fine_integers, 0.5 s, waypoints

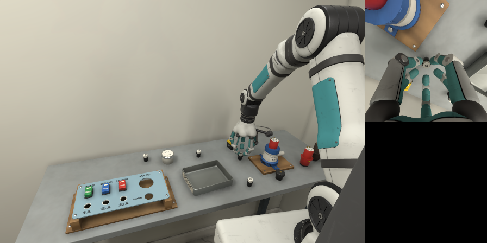R 584 -48 57, 0 0 -100, 14 99 0, 36, tips 0 -26 147, 25 -8 147, 15 21 147, -16 21 147, -25 -8 147. Base. Camera -136 349 590, 88 -15 -46, -15 -99 2
58394,-4806,5698,-2217,-31326,-4,3608,0,-2599,14667,2503,-802,14663,1543,2102,14657,-1556,2089,14677,-2503,-799,14682,0,0,0

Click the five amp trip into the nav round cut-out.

58447,-4719,3744,-2217,-31339,7,3614,0,-2576,14658,2585,-852,14666,1558,2166,14640,-1575,2106,14659,-2495,-788,14685,2,0,1
